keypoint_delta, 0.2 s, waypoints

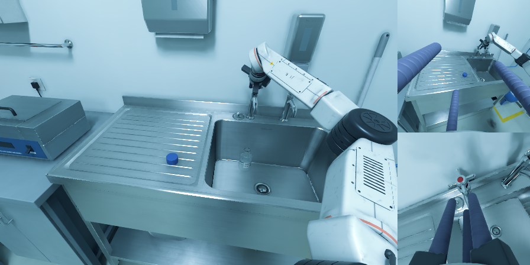R 273 332 869, 19 73 65, 93 -34 12, 30. L -373 158 243, 48 7 88, 81 -42 -41, 116. Camera 804, 0 56 83, 100 0 0

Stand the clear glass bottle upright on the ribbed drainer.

R505507459493501498492501502 L502499499501500500501500501
